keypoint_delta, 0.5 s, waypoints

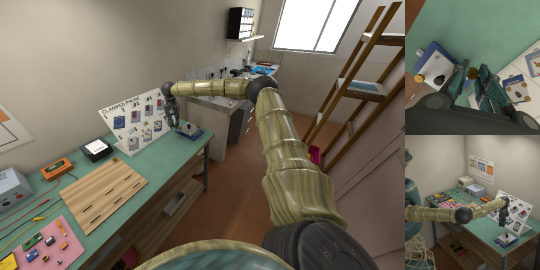R -182 524 768, 1 100 -1, -99 1 12, 22. Base. Camera 634, 0 62 78, 100 0 0

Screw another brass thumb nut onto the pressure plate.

R563504590486500521512500479 B500500500
